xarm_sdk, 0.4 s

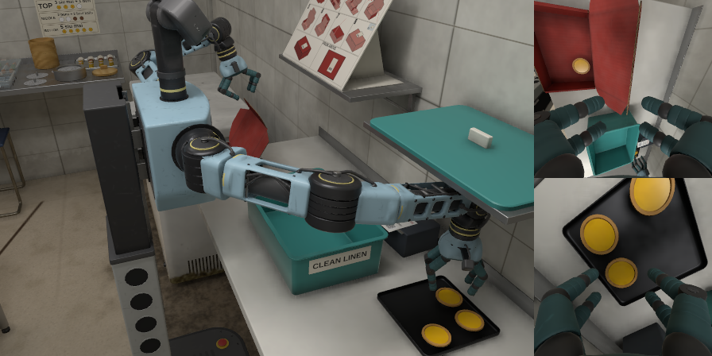R 549 -466 916, 0 0 -100, -85 52 0, 63, tips 19 -39 131, 19 40 131, -19 40 131, -19 -40 131. L 318 304 1132, 31 -14 -94, 95 4 31, 41, tips 19 28 113, 19 -29 113, -19 -29 113, -19 28 113. Base. Camera -83 -1040 1602, 29 83 -48, 94 -34 -1
right.set_servo_cartesian([548.6, -465.9, 915.8, 180.0, 0.3, -121.5])
right.set_gripper_position(480)
right.move_thumb(18.6, -39.4, 131.0)
right.move_index(18.6, 39.9, 131.0)
right.move_middle(-18.6, 39.9, 131.0)
right.move_ring(-18.6, -39.7, 130.9)
left.set_servo_cartesian([318.2, 304.0, 1131.8, 161.9, 8.1, 89.6])
left.set_gripper_position(309)
left.move_thumb(18.5, 28.3, 112.8)
left.move_index(18.6, -28.5, 113.1)
left.move_middle(-18.6, -28.7, 112.9)
left.move_ring(-18.6, 28.3, 112.7)
base.move(0.0, 0.0, 0.0)

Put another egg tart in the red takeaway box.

right.set_servo_cartesian([550.9, -467.1, 878.9, 180.0, 0.3, -121.5])
right.set_gripper_position(367)
right.move_thumb(18.7, -31.5, 131.0)
right.move_index(18.6, 32.1, 131.0)
right.move_middle(-18.6, 32.1, 131.1)
right.move_ring(-18.6, -31.8, 130.9)
left.set_servo_cartesian([318.5, 303.7, 1131.8, 161.9, 8.1, 89.6])
left.move_thumb(18.5, 28.3, 112.9)
left.move_index(18.6, -28.0, 112.5)
left.move_middle(-18.6, -28.8, 112.8)
left.move_ring(-18.6, 28.6, 112.8)
